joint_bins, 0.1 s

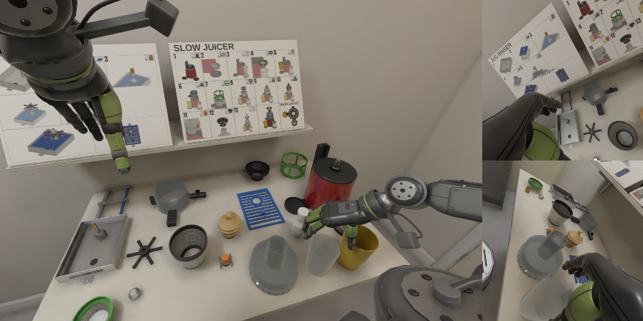R joints 65 125 -90 130 120 -38 -55, 229 -406 142, 0 0 -100, 77 64 0, 96, tips 15 -9 124, 21 103 125, 4 103 125, -13 104 121, -28 102 104. L joints 127 14 -84 95 91 -96 81, 425 -24 455, 0 0 -100, -100 0 0, 96, tips 15 12 123, 21 -106 124, 4 -106 125, -13 -107 122, -28 -104 102. Torso joints 414. Base. Head -32 36. Camera 95 -49 620, 69 -43 -58, -53 -85 0

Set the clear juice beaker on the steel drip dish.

129 127 127 127 129 127 125 255 128 128 128 128 128 128 128 128 128 128 128 128 128 128 128 128 128 128 128 128 128 128 255 128 128 128 128 128 128 128 128 128 128 128 128 128 128 128 128 128 128 128 128 128
